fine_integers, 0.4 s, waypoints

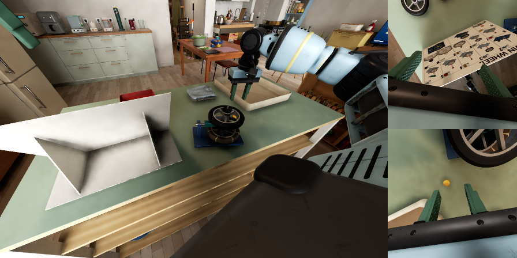R 501 -510 142, 1 1 -100, 47 88 2, 46. L 638 63 390, 18 -22 -96, -77 -64 0, 110. Base. Camera 202 -49 429, 59 -43 -68, -59 -81 0
50067,-50993,14243,7650,30377,212,4567,63752,6307,39004,27090,-12613,3986,11000,0,0,0

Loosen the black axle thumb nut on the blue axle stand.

46733,-42345,19494,9953,29850,188,4567,63740,6326,39018,27090,-12613,3992,11000,3,-2,-1
